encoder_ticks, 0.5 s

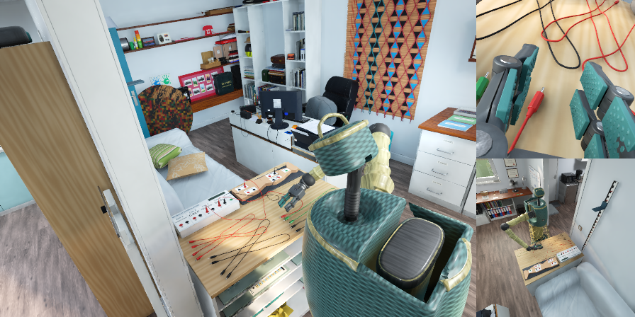R joints 126 66 16 110 11 -46 51, 604 -308 891, 10 93 -36, 99 -11 1, 44. Torso joints 651. Base. Camera -257 654 1954, 69 -54 -48, -66 -74 -13
3479,2803,2234,3303,2177,1528,2626,44,651,0,0,2048

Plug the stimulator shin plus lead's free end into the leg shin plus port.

3429,2816,2265,3285,2200,1500,2590,44,651,0,0,2048
